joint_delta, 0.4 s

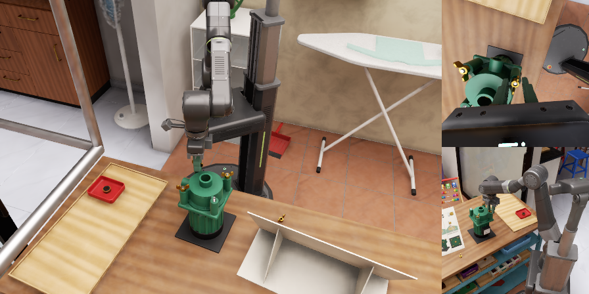R joints -69 33 81 0 66 94, 301 444 238, 0 0 -100, -43 -90 0, 26. Torso joints 483. Base. Camera 553 1203 1037, -29 -68 -67, -92 38 2

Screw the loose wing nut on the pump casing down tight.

R514492465504542444474 B500500500
